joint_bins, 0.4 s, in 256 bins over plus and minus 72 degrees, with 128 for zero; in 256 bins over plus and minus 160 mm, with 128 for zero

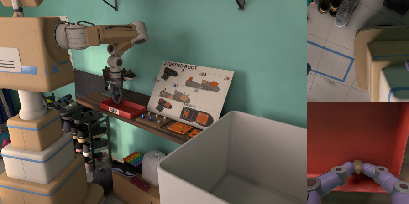R joints 97 47 -122 116 -63 -10 92, 320 -317 776, 0 0 -100, 43 90 0, 8, tips 0 -12 146, 0 12 146. L joints 3 16 -35 120 34 -115 94, 272 218 727, 0 0 -100, 0 -100 0, 126, tips 0 75 146, 0 -74 147. Torso joints 460. Base. Camera -911 -860 1269, 91 24 -35, 26 -97 0

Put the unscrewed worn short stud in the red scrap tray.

127 128 128 127 129 128 128 0 128 120 132 128 139 135 128 128 128 128 128 128 128 255 128 128 128 128 128 128 128 128 128 128
